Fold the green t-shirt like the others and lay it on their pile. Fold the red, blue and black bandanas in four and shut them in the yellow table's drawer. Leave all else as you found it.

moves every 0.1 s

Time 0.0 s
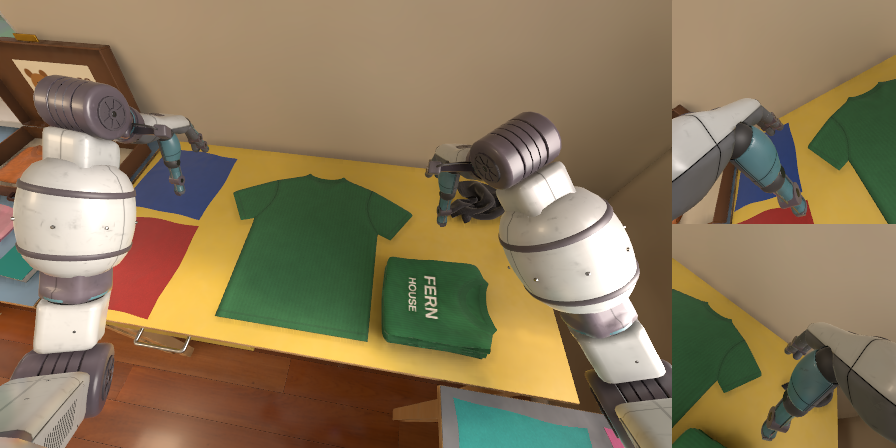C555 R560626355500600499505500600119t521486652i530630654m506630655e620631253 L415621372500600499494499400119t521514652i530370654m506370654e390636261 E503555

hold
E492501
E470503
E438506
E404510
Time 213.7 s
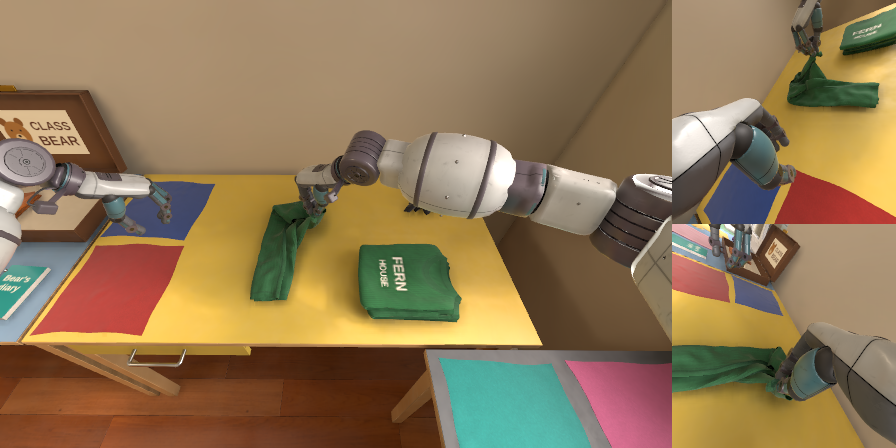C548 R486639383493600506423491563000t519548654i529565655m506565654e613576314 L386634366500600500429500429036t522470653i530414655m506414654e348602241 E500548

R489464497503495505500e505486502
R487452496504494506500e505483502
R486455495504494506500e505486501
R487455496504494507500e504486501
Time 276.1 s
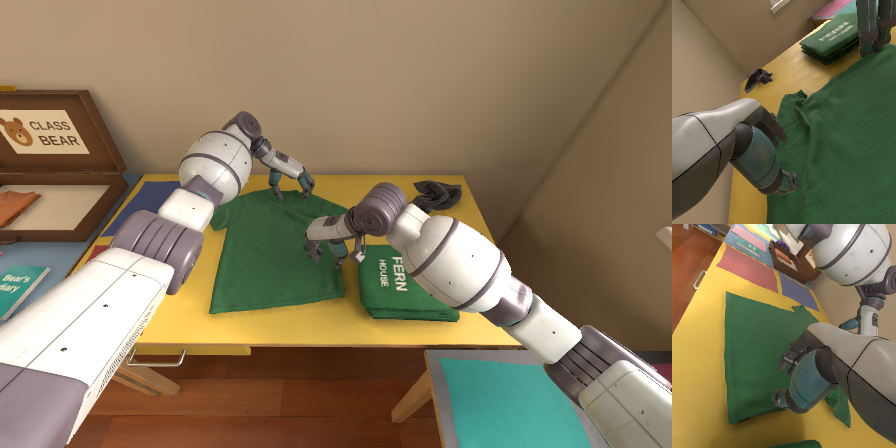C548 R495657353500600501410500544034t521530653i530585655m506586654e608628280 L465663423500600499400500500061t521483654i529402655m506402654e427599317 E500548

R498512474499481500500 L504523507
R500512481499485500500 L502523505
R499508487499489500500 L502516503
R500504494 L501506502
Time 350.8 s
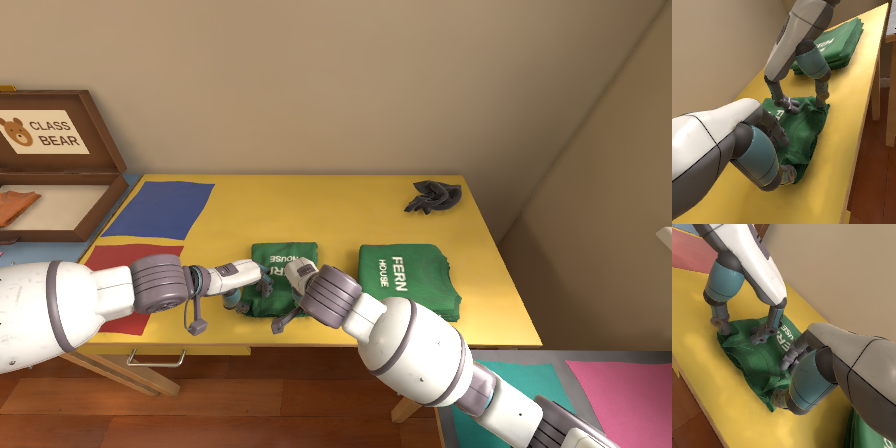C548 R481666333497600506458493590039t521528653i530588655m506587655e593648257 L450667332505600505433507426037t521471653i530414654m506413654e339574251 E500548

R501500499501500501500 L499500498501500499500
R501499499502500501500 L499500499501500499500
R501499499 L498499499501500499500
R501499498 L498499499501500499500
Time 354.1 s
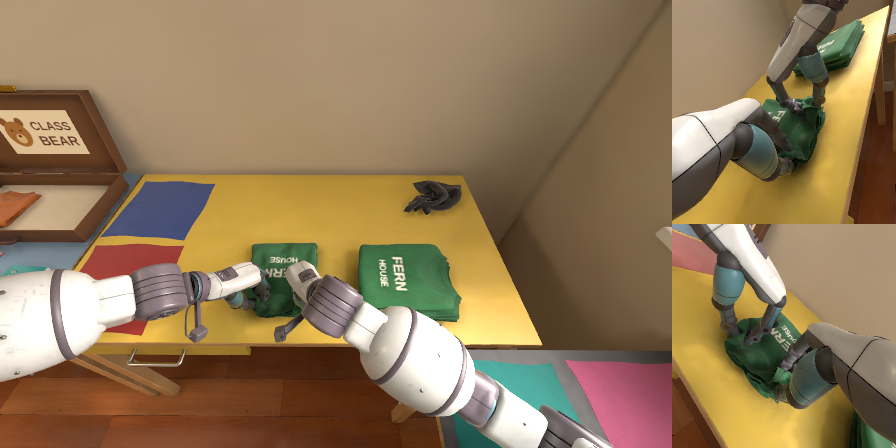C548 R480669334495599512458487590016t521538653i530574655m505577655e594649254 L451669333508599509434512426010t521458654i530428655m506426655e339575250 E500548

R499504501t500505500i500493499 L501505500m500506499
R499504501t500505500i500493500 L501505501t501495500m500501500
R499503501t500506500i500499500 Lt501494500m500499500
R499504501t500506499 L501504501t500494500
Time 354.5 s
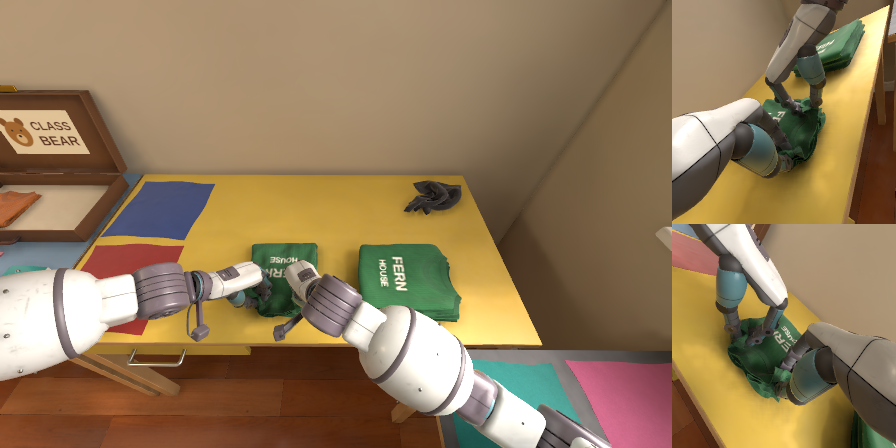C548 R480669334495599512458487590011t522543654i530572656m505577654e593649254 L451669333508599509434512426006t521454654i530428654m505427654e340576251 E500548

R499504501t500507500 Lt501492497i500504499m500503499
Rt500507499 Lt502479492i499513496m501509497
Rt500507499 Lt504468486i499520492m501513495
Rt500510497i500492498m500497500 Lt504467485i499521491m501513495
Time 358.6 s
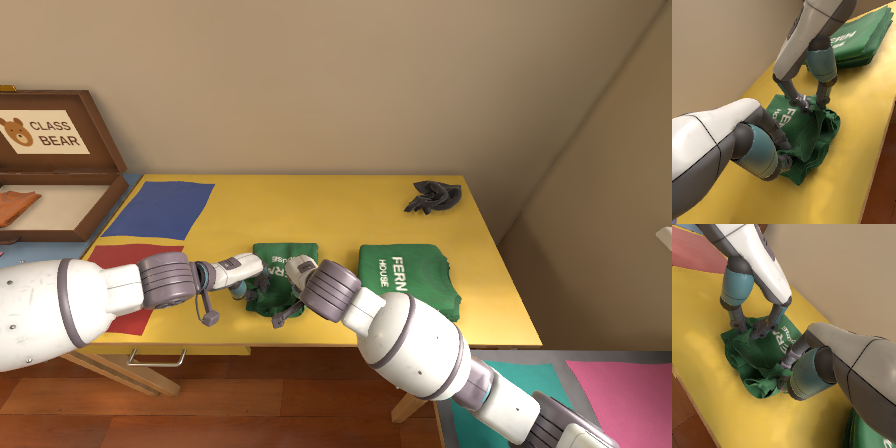C548 R481667334498600505458495590000t521552652i532570655m506571653e592648259 L450667336504600506442507419014t522456652i530423654m506421654e341577253 E500548

L500500499500499500500t500527501i500478501m500482500
L500499500500499500500t500515501i500490501m500490501
Lt500504500i500498500
L500499499500499500500
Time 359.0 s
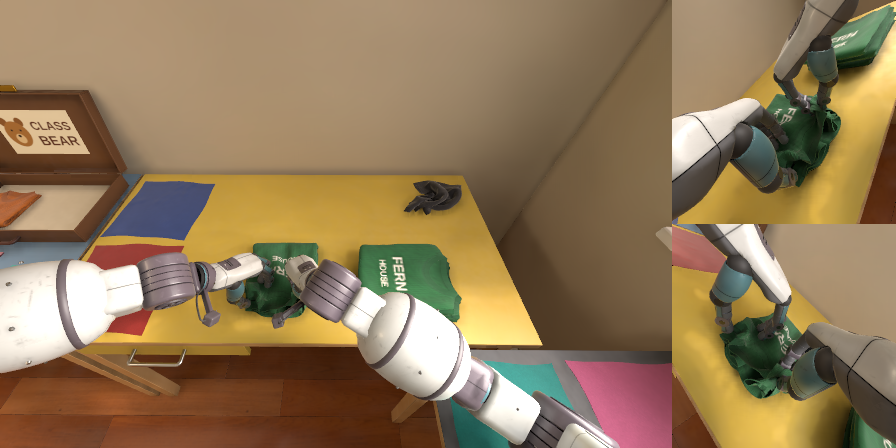C548 R481667334498600505458495590000t521552652i532570655m506571653e592648259 L450667336504600506443507418048t521476653i530408655m506408655e341577252 E500548

hold
L499500499500499500500t500499500
L499500500
L499499500501499500500
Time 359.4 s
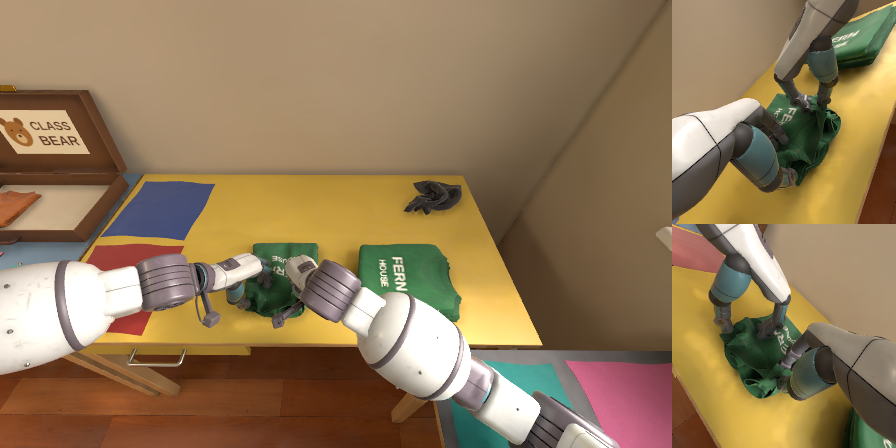C548 R481667334498600505457495590000t521552652i532570655m506571653e592648259 L450666336504600506444507417047t521475653i530408655m506408655e341577252 E500548

hold
L500500499500499499500
L500500499
L499500499500499500500
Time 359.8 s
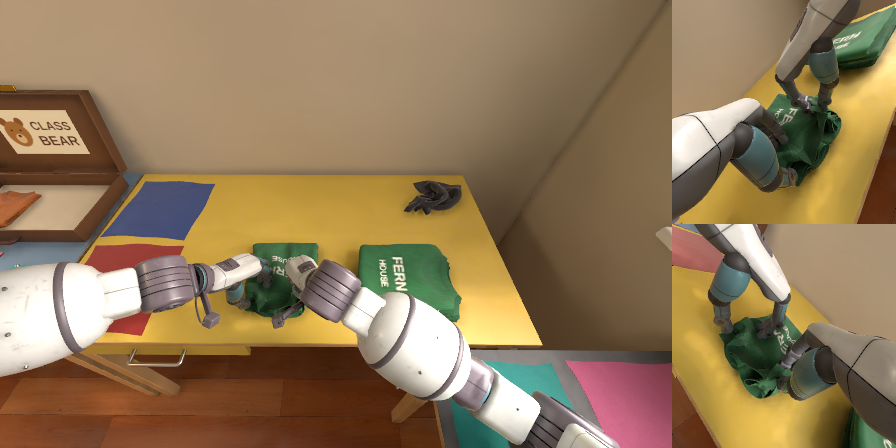C548 R481667334498600505457495590000t521552652i532570655m506571653e592648259 L450666336505600507445508417047t521475653i530408655m506408655e340577251 E500548

hold
L499500499500499500500
hold
L500500500
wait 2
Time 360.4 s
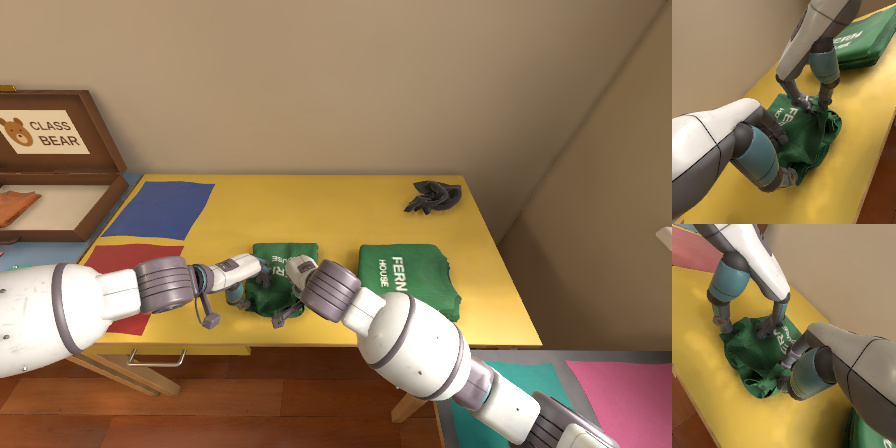C548 R481667334498600505457495590000t521552652i532570655m506571653e592648259 L450666336505600507446508416047t521475653i530408655m506408655e340577251 E500548

hold
L501504500e501499503
L502508501
L502510501
L502510501
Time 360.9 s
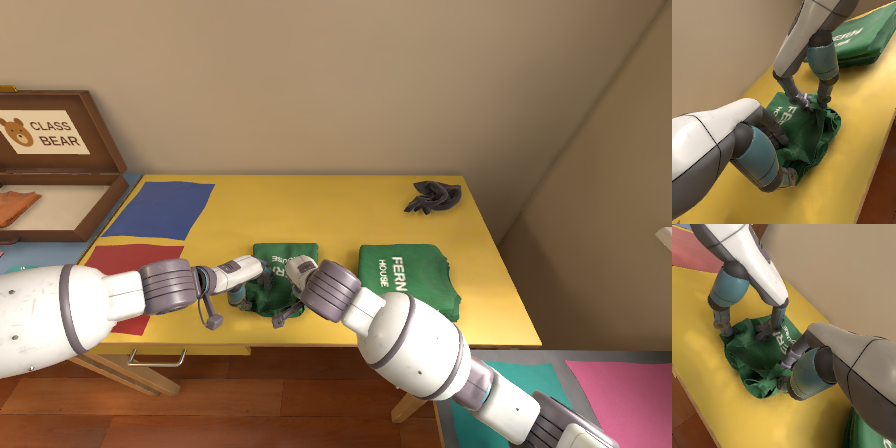C548 R481667334498600505457495590000t521552652i532570655m506571653e592648259 L450669336505600507446508416047t521475653i530408655m506408655e341578252 E500548

L502508501
L501507500
Lm500499500
hold
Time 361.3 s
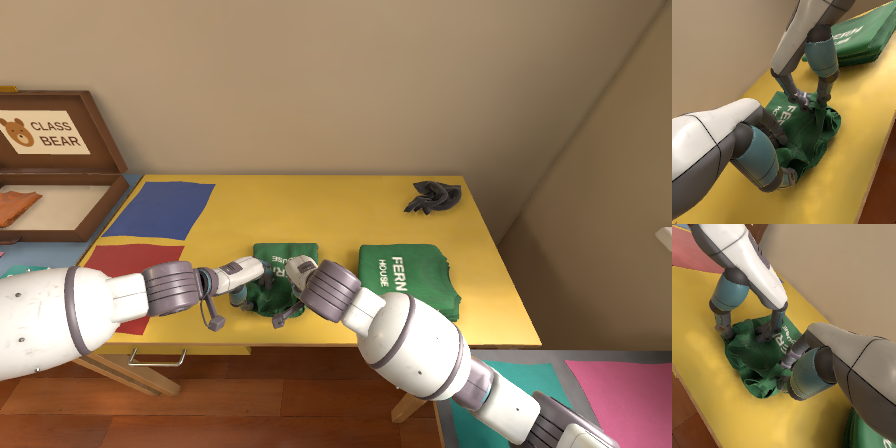C548 R481667334498600505457495590000t521552652i532570655m506571653e592648259 L451670337505600508446509416045t521475653i529410654m506410654e341579253 E500548

hold
L501506500t500496500i500503500m500503501
Lt500495500i500504500
Li500504500m500504501
Lt500495500i501504500m500504500
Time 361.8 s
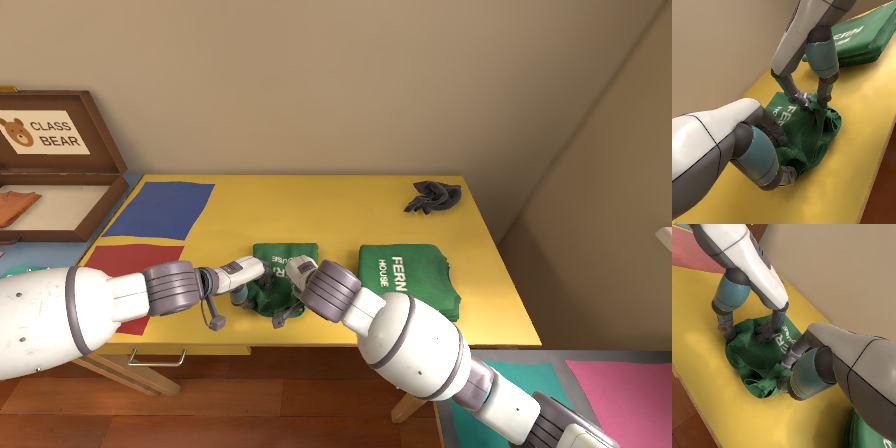C548 R481667334498600505458495590000t521552652i532570655m506571653e592648259 L451670337505600508446509416039t521472653i529412654m505412654e341579253 E500548

Lt500496500i501504500m500505500
Lt500496500i500504500
Lt500496500i500504500m500504500
Lt500495500i500504500m500504500
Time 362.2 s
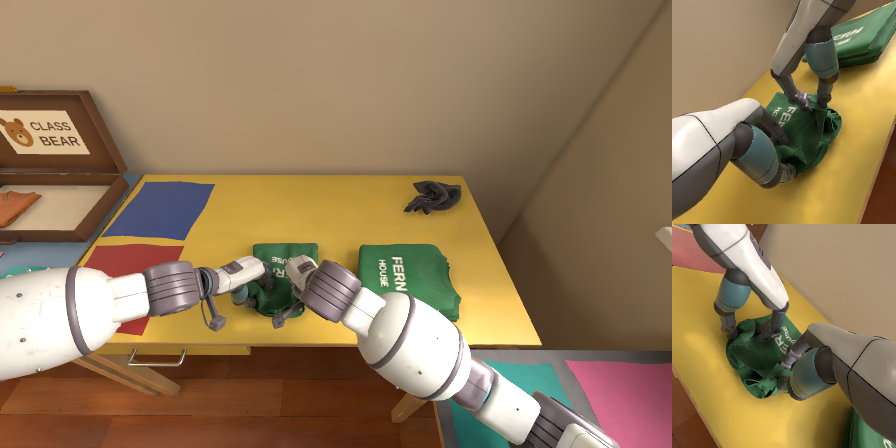C548 R481667334498600505457495590000t521552652i532570655m506571653e592648259 L451670337505600508446510416032t521467653i529415655m505416654e341579253 E500548

Li500505500m500504500
Lt500496500i501500500m500504500
Lt500495500i500499500m500504501
Lt500495500m500504501
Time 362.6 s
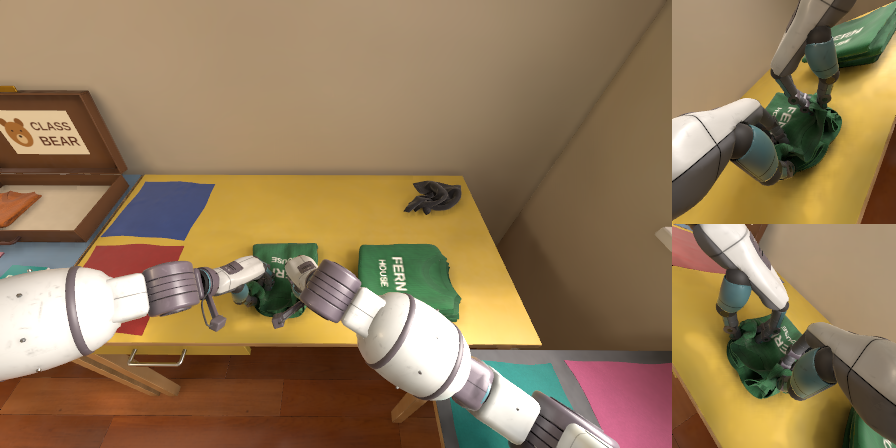C548 R481667334498600505457495590000t521552652i532570655m506571653e592648259 L451670337505600508446510416025t521463653i530415655m505419654e341579253 E500548

Lt500495500m501500500
Lt500495500
Lt500495500
Lt500495500
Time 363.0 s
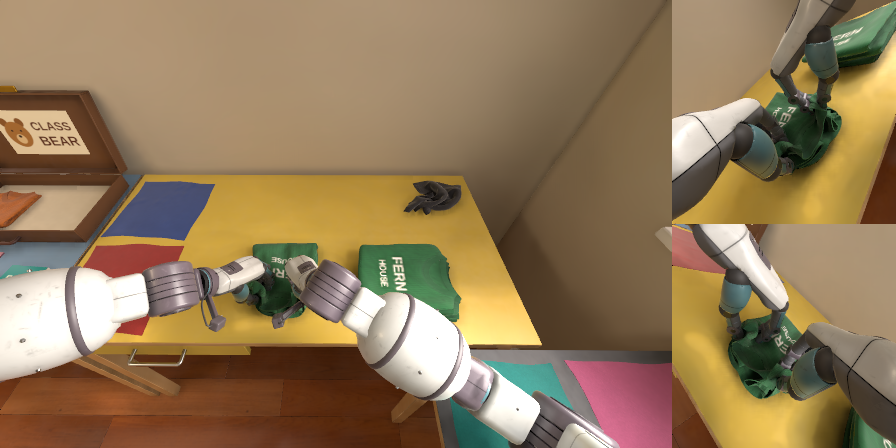C548 R481667334498600505457495590000t521552652i532570655m506571653e592648259 L451670337505600508446510416021t522457654i529414655m506418654e341579253 E500548

Lt500494499
Lt500494499
hold
Lt499496500
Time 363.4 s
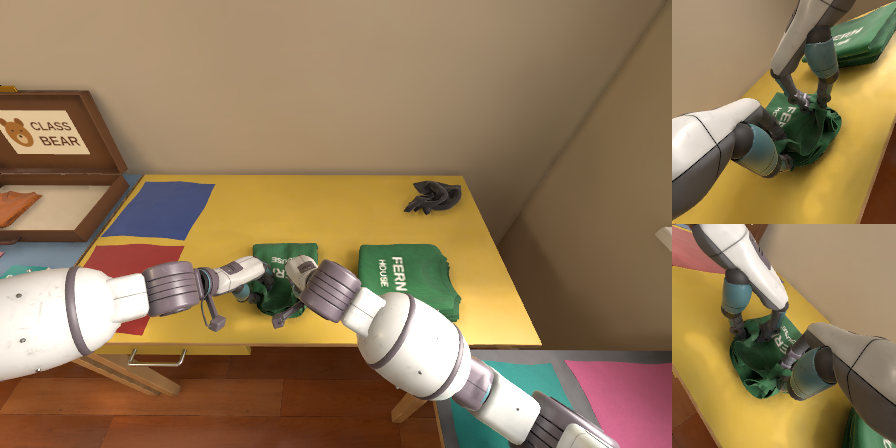C548 R481667334498600505457495590000t521552652i532570655m506571653e592648259 L451670337505600508446510416015t522452653i529414655m506418654e341579253 E500548

hold
Lt500496500
Lt500495499
hold
Lt501486495i500509498m500504499
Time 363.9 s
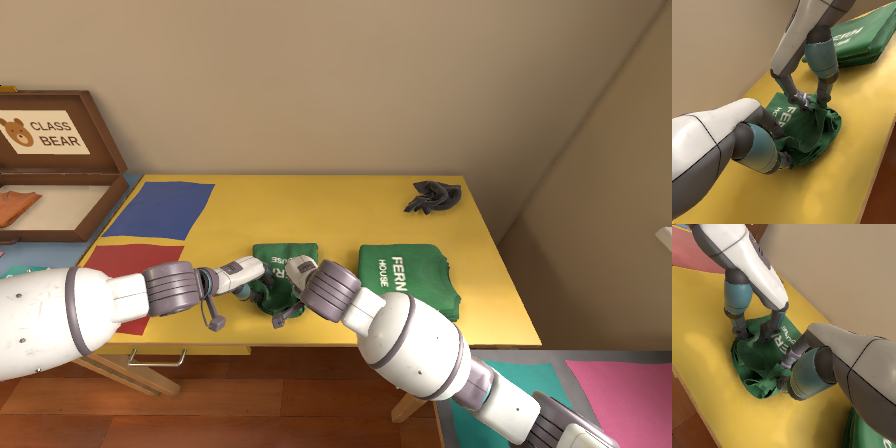C548 R481667334498600505457495590000t521552652i532570655m506571653e592648259 L451670337505600508446510416012t522448653i529414655m506418654e341579253 E500548

Lt502475489i500517495m500508497
Lt504469485i500522493m500511496
hold
Lt503475487
L499506499
L499506500
hold
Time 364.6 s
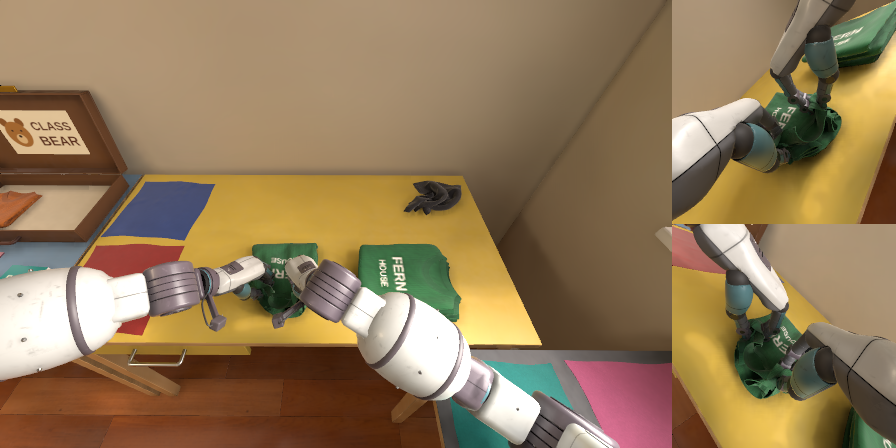C548 R481667334498600505457495590000t521552652i532570655m506571653e592648259 L451670337505600508446510416001t522441651i529418654m506420653e342579253 E500548

L499506500
hold
L500506500
hold
L500505501
hold
L500506501
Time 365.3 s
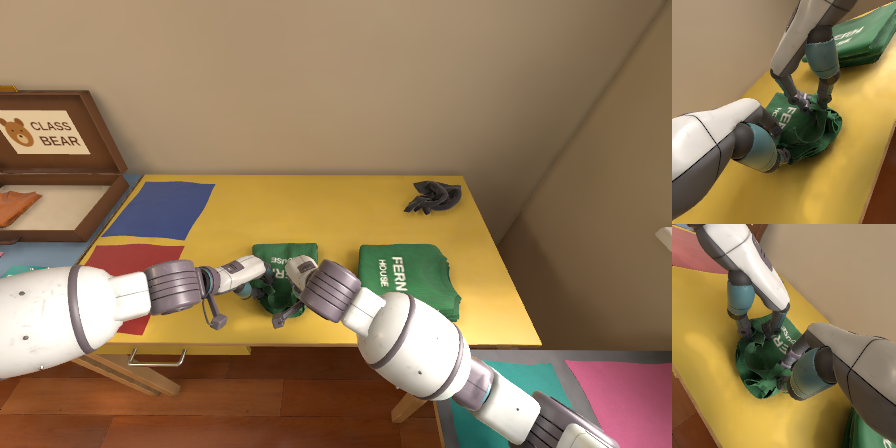C548 R481667334498600505457495590000t521552652i532570655m506571653e592648259 L451670337505600508446509416001t522441651i529418654m506421653e342580253 E500548

hold
L500506501
hold
L500506501
L500506501
hold
L500505501
hold
L500506501
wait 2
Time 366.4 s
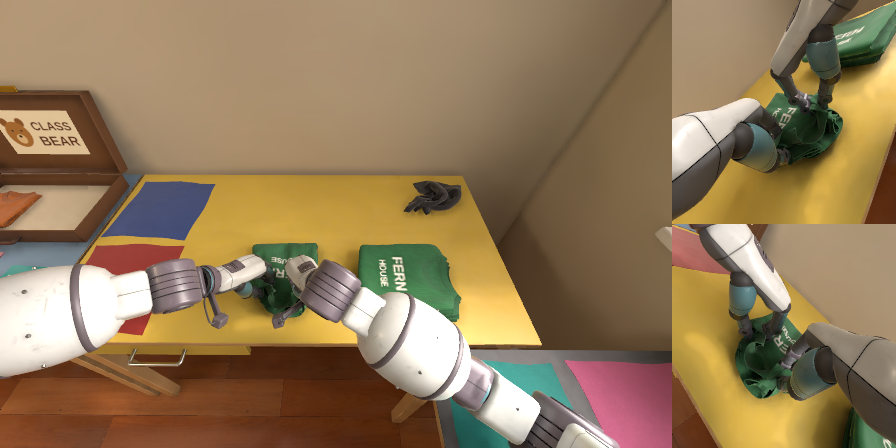C548 R481667335498600505457495590000t521552652i532570655m506571653e592648259 L452670338505600508446509416001t522441651i530418653m506421653e342580254 E500548

R500497500 L499500500
R500494500 L499494499498501501500
R500492501 L499490499498502501500
R500492501 L499487498498502501500
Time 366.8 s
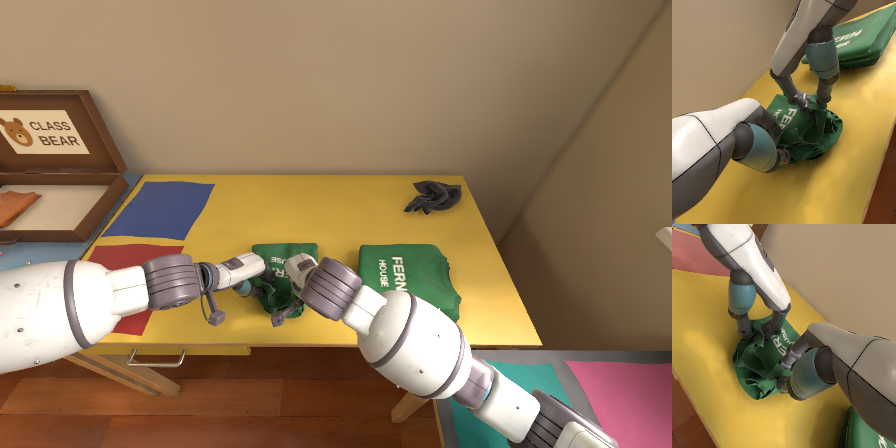C548 R481664334498600505458495590000t521552652i532570655m506571653e592648259 L451667337504600506445507417001t522441651i530418654m506421653e342578253 E500548

R501491500 L498485498
R501491499 L499485498499501501500
R501494499 L499489499499501501500
R500496500 L500493500499501501500
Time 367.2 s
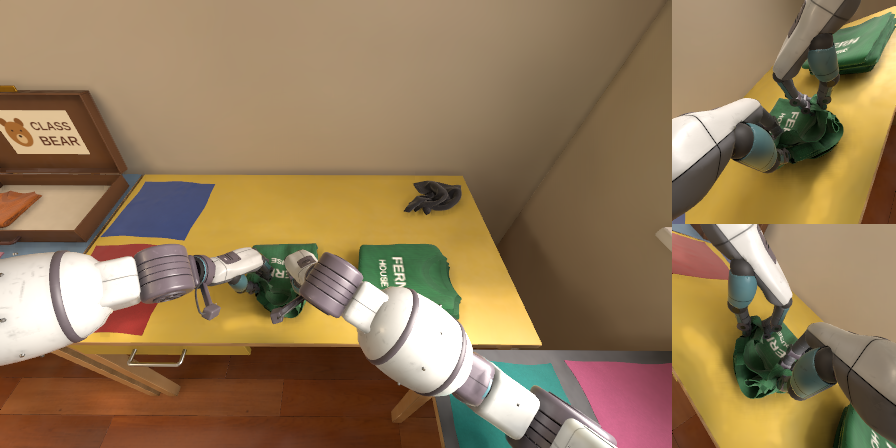C548 R481661334498600505458495590000t521552652i532570655m506572653e592647261 L451662337503600505443506418001t522441651i530418654m506421653e341575254 E500548

L499497500
hold
R500500500
hold
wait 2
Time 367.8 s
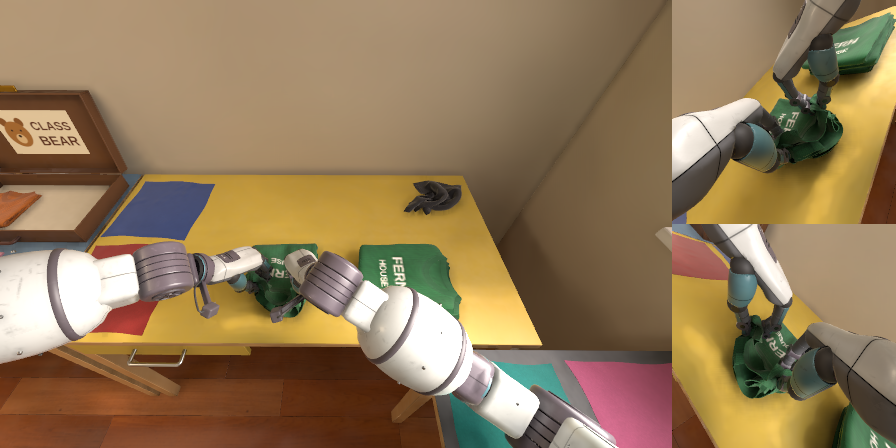C548 R481661334498600505457495590000t521552652i532570655m506572653e591647261 L451661337503600504443505418001t522441651i530418654m506421653e340575254 E500548

R503500503500495500500 L504499497500496500500
R507499505500490500500e518490510 L507499495500492500500
R509498508500488500500e522487512 L509499493500490500500e503508503
R509499507500488500500e521487510 L509499494500490500500
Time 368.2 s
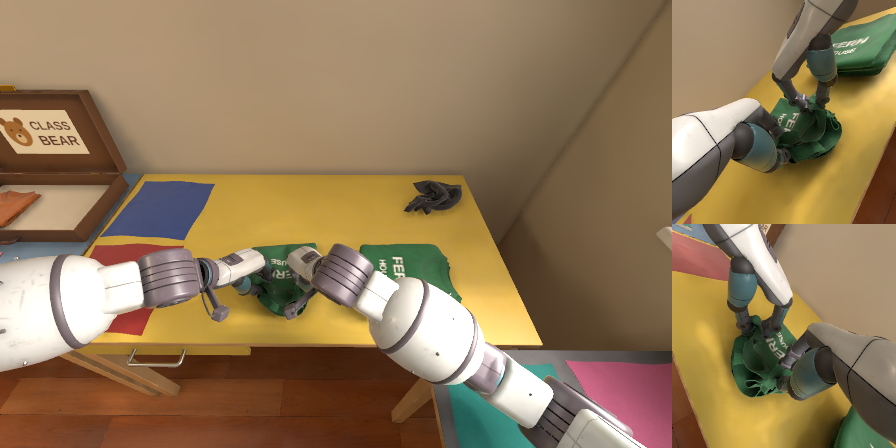C548 R484660336498600505446495584000t521552652i532570655m506571653e597644264 L453660334503600504452505412001t522441651i530418654m506421653e341577254 E500548

R508498508500488501500i496476489 L509497495500490500500
R508499507499488500500 L508500495500490500500
R507499508499488500500i500475489 L508499495500490501500
R506499509500488500500 L509499495500490501500
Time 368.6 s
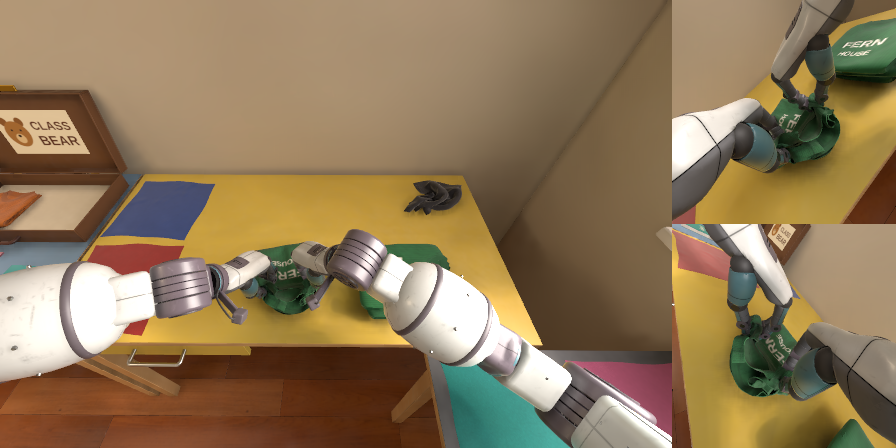C548 R487659339497600504433495574000t517552652i524571655m506571653e604638268 L457660333502600505465505406001t522441651i530418654m506421653e343581256 E500548

R506499509500488501500 L509499495500489500500
R506499509500489501500 L510499495500490500500
R505499508499489500500 L509499497500490501500
R505498508500488500500 L509499497500490501500
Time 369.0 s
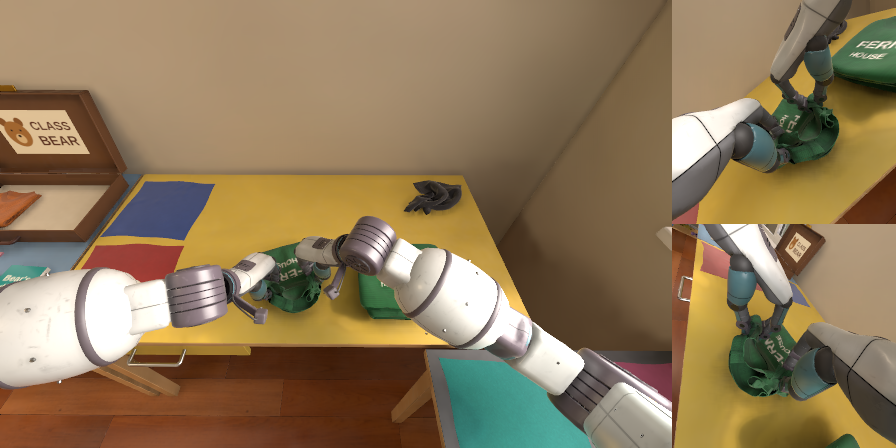C548 R489659343496600503422495562000t518552652i525571655m506571653e608634272 L460659331501600505479505402001t522441651i530418654m506421653e347587258 E500548

R505498509500488500500 L510499497500490500500
R504499510500488500500 L510499497500490500500
R503499510499488500500 L510499498500490500500
R503499510499488500500 L509499498500489501500
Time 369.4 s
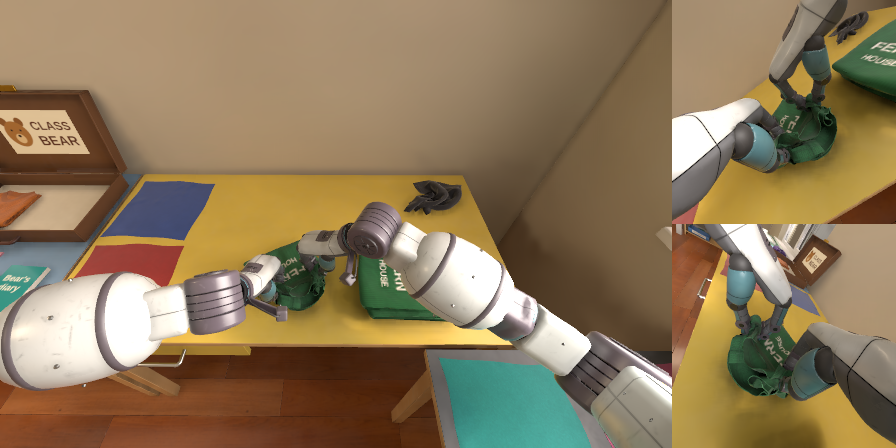C548 R490658347496600503413495548000t518552652i525571655m506571653e611628277 L464659330501600505493505400001t522441651i530418654m506421653e351593262 E500548

R503498509500488500500 L510498498500490501500e515515514
R502498509500488501500 L510499499500490501500e516514514
R501499509500488501500 L510498500500490500500e516514513
R501498509500488500500 L510499500500490500500
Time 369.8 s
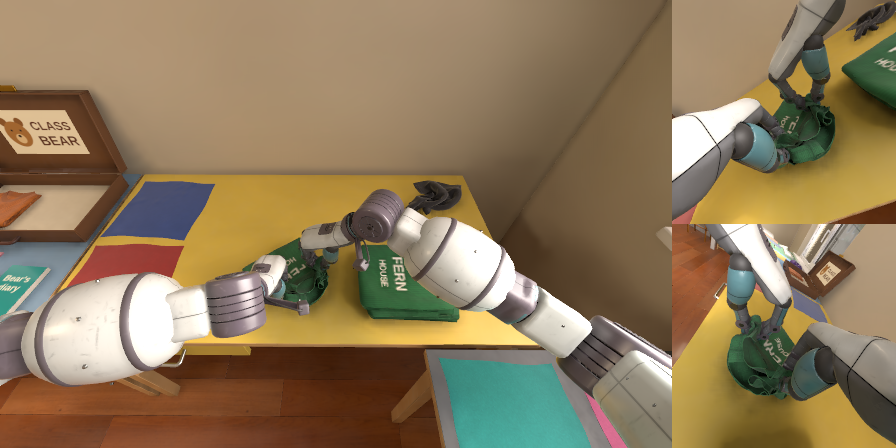C548 R491658350495600502406494533000t518552652i525571655m506571653e612624282 L468658330500600505508505400001t521441651i530418653m506421653e357599267 E500548

R500499509499488500500 L510499499500490501500
R500498510500488500500 L510499500500489501500
R500499509500489500500 L510498501500489500500
R500499509500489500500 L510499501500490500500
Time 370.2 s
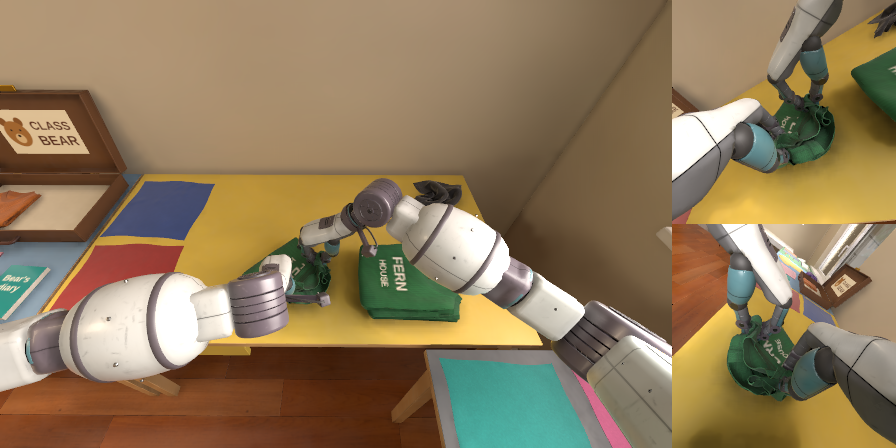C548 R491657354495600501402495517000t518552652i525571655m506571653e610621287 L472657330499600505522505403001t521441651i530419653m506421653e365606271 E500548

R500498509499488500500 L509499501500490501500
R499498509500488500500 L509499501500490501500
R498498509500488500500 L509499502500490500500
R497499508500488500500 L509499502500490500500e520511512
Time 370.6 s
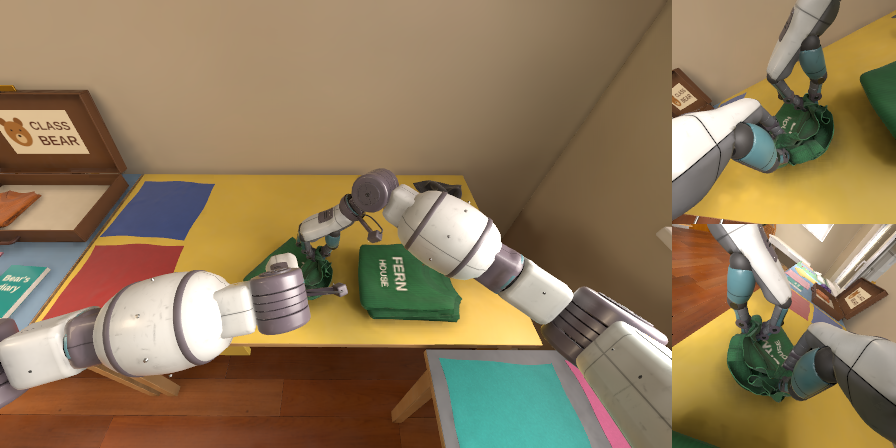C548 R490656357494600500400494500000t518552652i525571655m506571653e607618292 L476657330499600505536505407001t521441650i530419653m506421653e373612275 E500548

R497499508500488500500 L509499502500490501500
R496499508500488499500 L509498503500490501500
R496499508500488499500 L509498503500490500500
R496498508500489500500 L508499503500490500500e520509510
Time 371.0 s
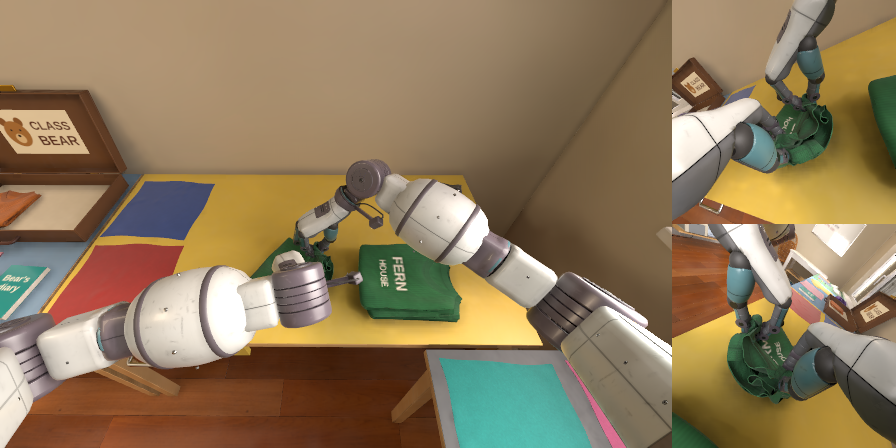C548 R489656360495600500402495483000t518552652i525571655m506571653e602615297 L479656331498600504549505413000t521441650i530419653m506421653e381617279 E500548

R497499506499490500500 L507499503500491500500e515497518
R497498505500492500500 L508498503500493500500e509478531
R497498505500492500500 L506498503500493501500e505458543
R496499505500491500500 L506499503499492501500e508448548
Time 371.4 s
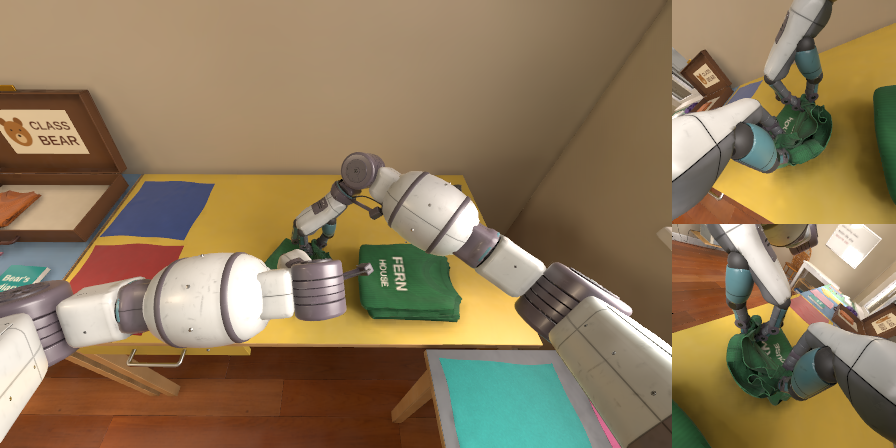C548 R488655363495600499404494471000t518552652i525571655m506571653e597614301 L482656333497600505558506419000t521440650i530419653m506421653e385610290 E500548

R495498506500490500500 L506499504499491500500e512449546
R496500505500491499500 L506499503499492500500e513463534
R497500503500493499500 L504499503499494500500e510477521
Le506488510
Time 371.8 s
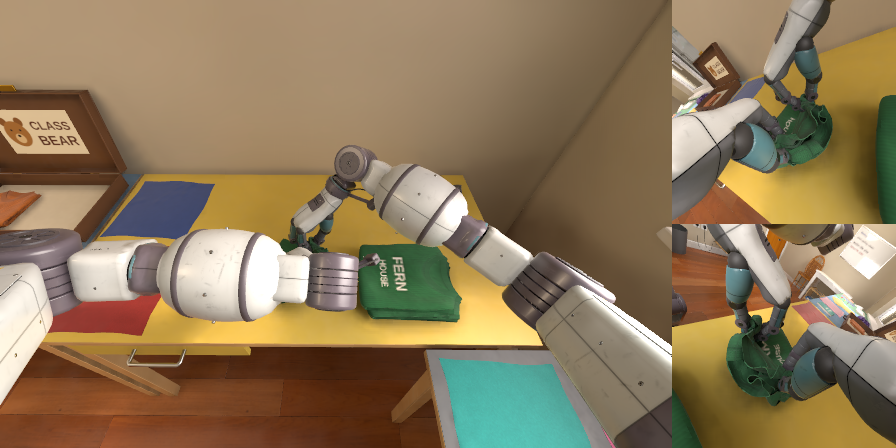C548 R486655364495600498408495461000t518552652i525571655m506571653e592612305 L484656334496600504566506425000t521440650i530419653m506421653e390594304 E500548

R499499500
hold
hold
hold
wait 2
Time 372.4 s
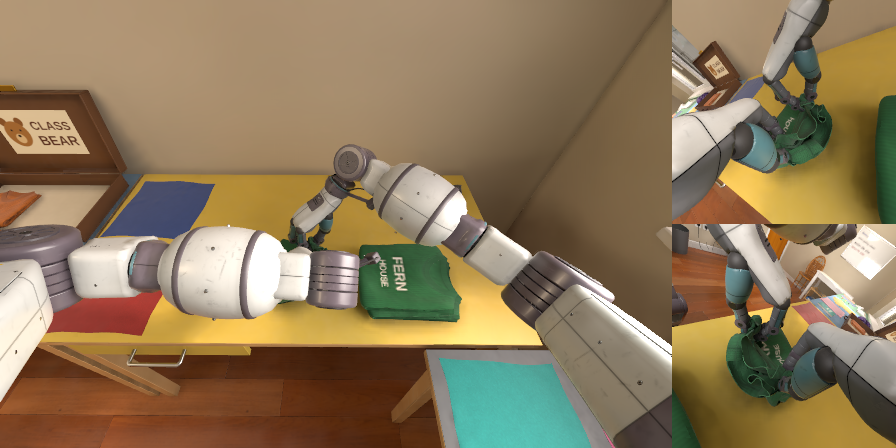C548 R486655364496600498408495461000t518552652i525571655m506571653e592611305 L484656334496600504566505425000t521440650i530419653m506421653e390593305 E500548

hold
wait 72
R508492500 L507492498e508485513
R516484500 L515484497e517471524
R522479501 L521479497e523464529
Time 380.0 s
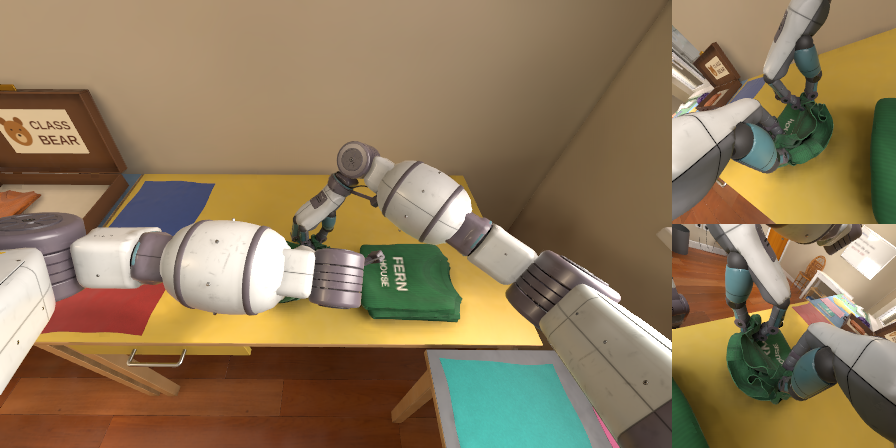C548 R489652364496600498408495461000t518552652i525571655m506571653e595610305 L487653333497600504566505425000t521440650i530419653m506421653e393588310 E500548

R522482500 L522481496e525468526
R522484500 L521483497e525472523
R522484500 L520483498e526474521
R523485500 L522485499e527477519
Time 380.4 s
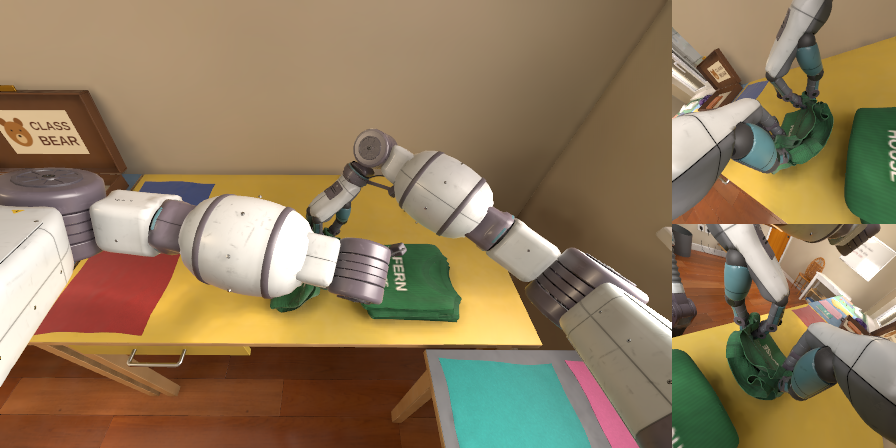C548 R498645365495600498408495461000t518552652i525571655m506571653e602607304 L495646332496600504566506425000t521440650i530419653m506421653e403576319 E500548

R524487500 L524486499e528480517
R525486501 L525486500e528481515
R525487500 L525487500e528482513
R525488500 L525488500499500500500e528485511
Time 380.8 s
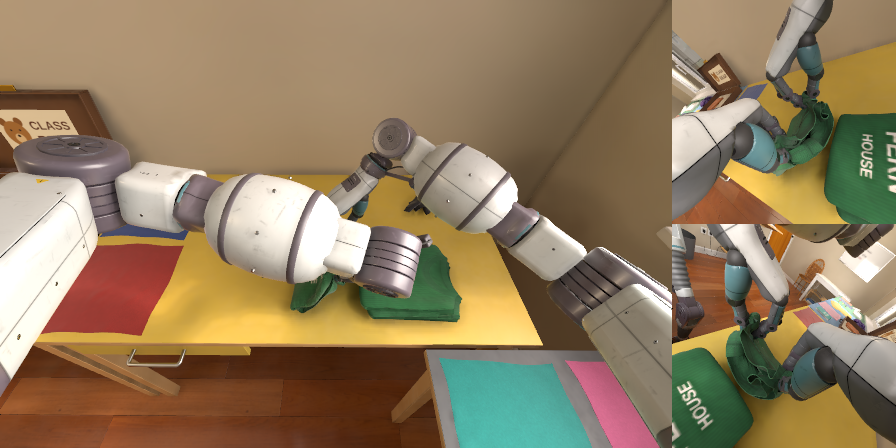C548 R507639364495600498408495461000t518552652i525571655m506571653e609604302 L504640332496600504566506425000t521440650i530419653m506421653e414568326 E500548

R525490500 L526489500e529485511
R526492500 L526491500e530483511
R527493501 L527493500e530488509
R528496501 L527496500e528495506
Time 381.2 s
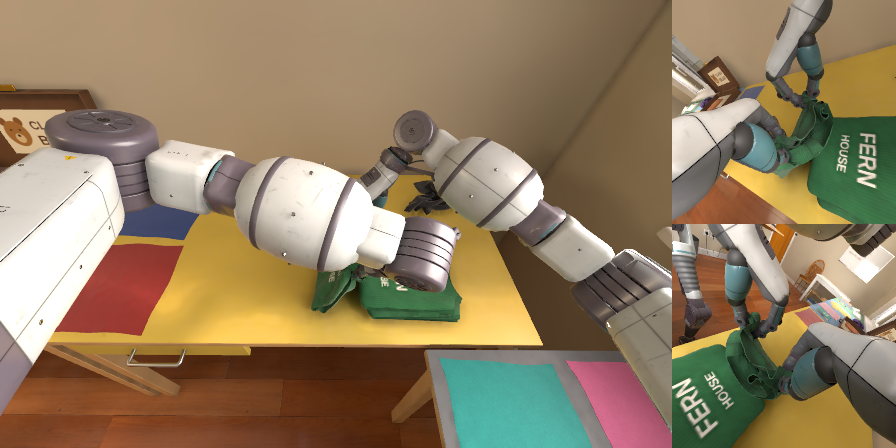C548 R518636364495600498408495461000t518552652i525571655m506571653e616602299 L515636332496600504566505425000t521440650i530419653m506421653e426562330 E500548

R527499500 L528499499e528502504
R527501500 L528501500e528503503
R527501500 L528502500e528503503
R528502500 L527502500e528502502
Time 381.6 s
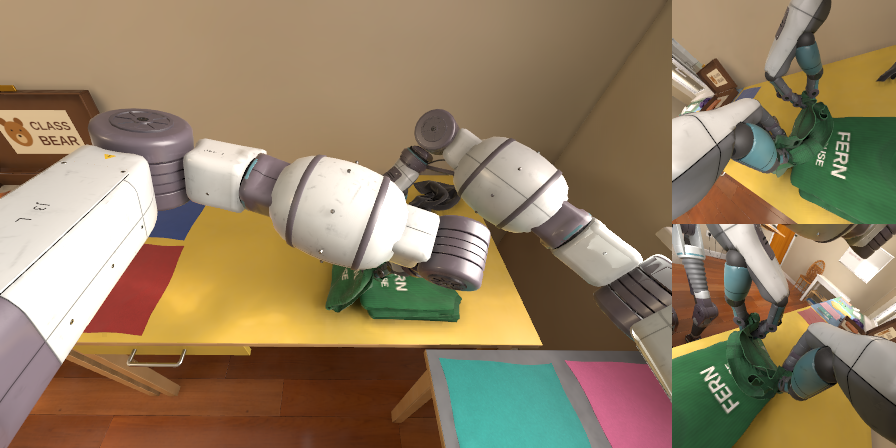C548 R529636365495600498408495461000t518552652i525571655m506571653e622601295 L526637332496600503566505425000t521440650i530419653m506421653e437563331 E500548

R528503500 L527502500e528502501
R528503500 L528502500e527501501
R528504500 L528504499
R527505500 L527505499
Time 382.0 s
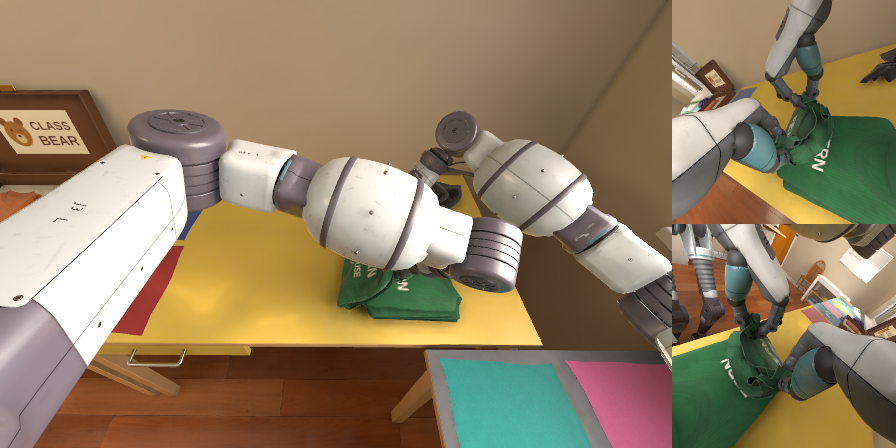C548 R540637364495600498408495461000t518552652i525571655m506571653e628599291 L538638332496600503566505425000t521440650i530419653m506421653e449564332 E500548

R527505501 L526506500
R526508500 L526508500
R526510500 L525509500
R520508500 L520508500
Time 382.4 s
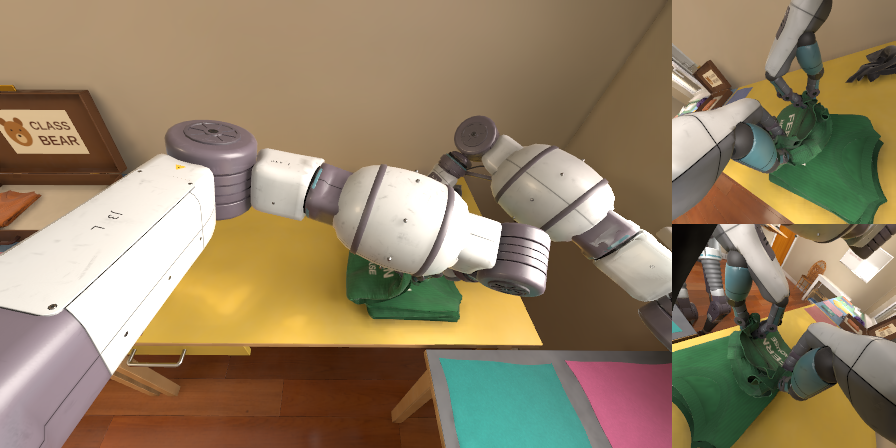C548 R551640365495600498408495461000t518552652i525571655m506571653e633599287 L548641332496600503566505425000t521440650i530419653m506421653e459567331 E500548

R513505500e506496496 L513505500
R506502500 L506503500
hold
R499501500
